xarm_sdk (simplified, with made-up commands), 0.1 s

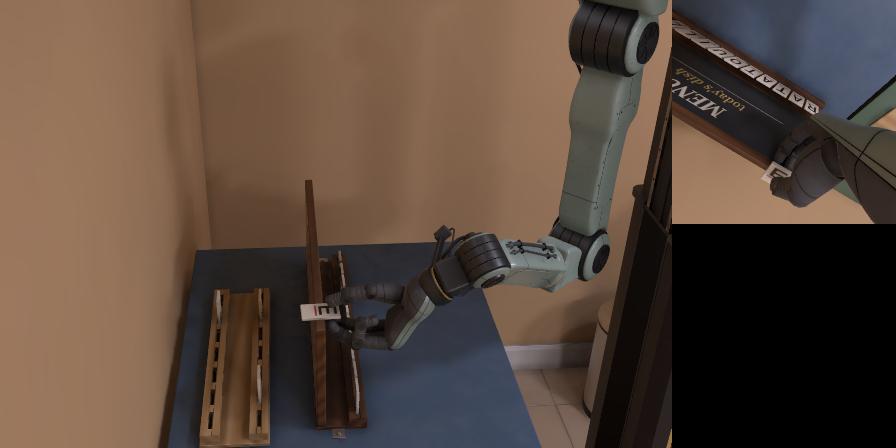R 541 168 222, 99 -13 0, 0 0 -100, 21, tips 20 36 148, 31 76 150, 8 76 150, -13 48 79. Camera 616 1314 1060, -6 -86 -50, -100 6 0
arm.set_servo_cartesian([540.8, 167.9, 222.1, -90.0, 0.3, -97.4])
arm.set_gripper_position(155)
arm.move_thumb(19.9, 36.0, 148.5)
arm.move_index(30.7, 75.8, 149.9)
arm.move_middle(8.1, 76.3, 149.6)
arm.move_ring(-13.4, 48.2, 79.2)

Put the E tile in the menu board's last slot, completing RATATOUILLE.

arm.set_gripper_position(148)
arm.move_thumb(19.8, 36.8, 148.3)
arm.move_index(30.7, 75.4, 149.8)
arm.move_middle(8.1, 76.6, 149.6)
arm.move_ring(-13.6, 48.6, 79.4)
